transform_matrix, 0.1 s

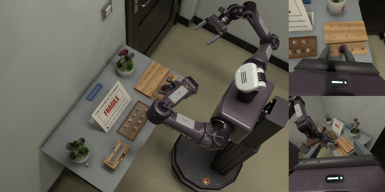R 396 -270 1141, 41 83 -38, 87 -48 -13, 110. L 453 14 893, 64 -10 -76, -16 -99 -1, 47. Base. Camera 165 786 2565, 19 -37 -91, -84 -53 3
right matrix: 0.291 0.866 0.407 0.396 0.275 -0.483 0.831 -0.270 0.916 -0.130 -0.379 1.141; gripper: 0.110
left matrix: 0.753 -0.164 0.637 0.453 -0.129 -0.987 -0.101 0.014 0.645 -0.006 -0.764 0.893; gripper: 0.047
base: 0.000 0.000 0.000

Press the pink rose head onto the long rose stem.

right matrix: 0.291 0.866 0.407 0.397 0.275 -0.483 0.831 -0.269 0.916 -0.130 -0.379 1.141
left matrix: 0.745 -0.206 0.635 0.451 -0.157 -0.978 -0.134 -0.014 0.649 -0.001 -0.761 0.868
